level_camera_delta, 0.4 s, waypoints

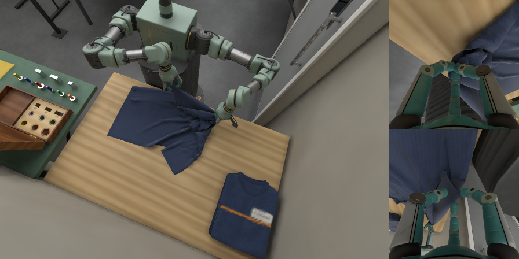R -85 858 552, 16 99 -6, 59 -4 81, 29, tips 0 -23 147, 19 11 147, -20 12 146. L 172 913 382, -16 99 1, -50 -8 -86, 0, tips 0 6 142, 7 -2 143, -8 -1 143. Base. Camera 1822, 4 94 33, 100 -4 0

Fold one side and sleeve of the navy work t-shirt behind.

R500500500500500500501i501501500m500500500 L520534502502500509519t500484490i474512479m527512479 B500500500
